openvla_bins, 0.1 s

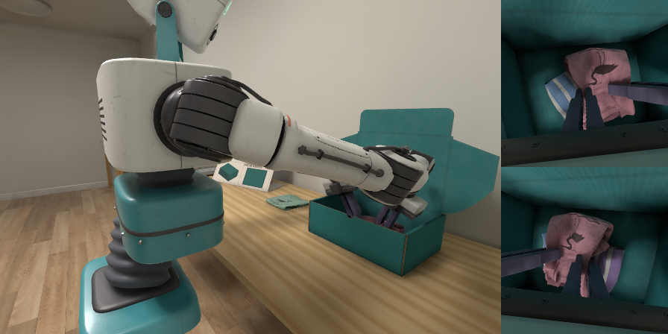R 412 202 811, -8 81 58, 54 52 -66, 11. L 371 189 874, 40 92 -2, 47 -22 -86, 6. Base. Camera 405, 0 -98 -20

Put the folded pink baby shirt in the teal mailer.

129 128 126 125 128 126 51 127 127 129 131 127 131 42 128 128 128
